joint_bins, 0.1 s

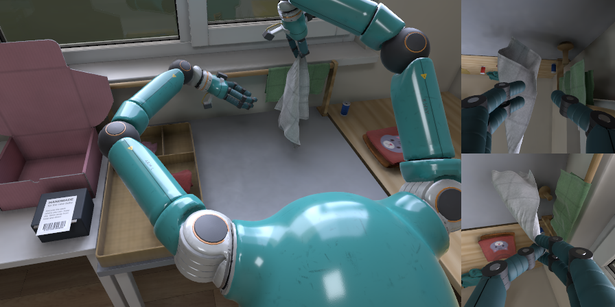R joints 167 41 -95 62 97 -115 42, 585 -116 347, 31 -42 -85, 95 12 29, 0, tips 0 -2 145, 12 4 148, -12 4 148. L joints 125 63 -75 74 -30 59 27, 635 19 187, 1 -88 -47, 100 1 0, 33, tips 0 26 146, 12 -24 147, -12 -25 147. Torso joints 265. Base. Camera -226 253 721, 74 -15 -65, -20 -98 0

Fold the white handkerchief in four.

128 128 128 128 128 128 128 0 128 128 128 128 128 128 128 128 128 128 128 128 129 128 127 128 65 128 127 128 128 129 128 128 130 128 128 128 128 128
